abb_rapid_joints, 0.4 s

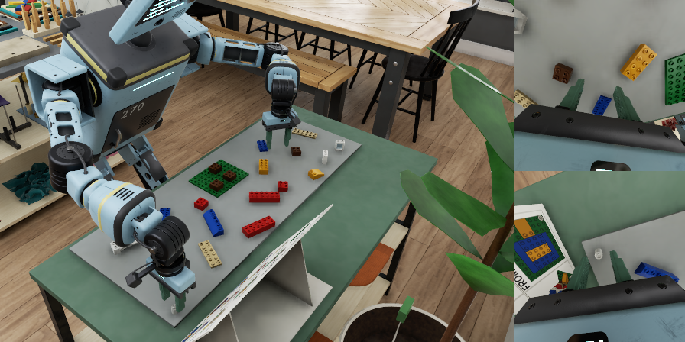R joints 117 38 -97 43 95 -84 -81, 654 -436 54, -2 0 -100, -100 7 2, 39. L joints 104 51 -76 109 82 -95 21, 487 254 71, -1 0 -100, -58 -82 1, 54. Torso joints 365. Base. Camera 1175 -880 938, -45 66 -60, 81 59 4
T_ROB_R: MoveAbsJ [117.3,38.0,-96.6,43.4,94.7,-83.7,-80.9], vmax, fine, tool0;
T_ROB_R: g_MoveTo 38.7;
T_ROB_L: MoveAbsJ [103.8,51.3,-75.6,109.5,81.5,-94.8,21.3], vmax, fine, tool0;
T_ROB_L: g_MoveTo 54.4;
Set_torso [365.1];
Set_base [0.0,0.0,0.0];

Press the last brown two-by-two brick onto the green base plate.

T_ROB_R: MoveAbsJ [117.3,38.1,-96.6,43.5,94.6,-83.8,-80.9], vmax, fine, tool0;
T_ROB_L: MoveAbsJ [104.9,54.6,-76.7,100.5,81.6,-92.5,-0.6], vmax, fine, tool0;
Set_base [-0.1,-0.1,0.0];
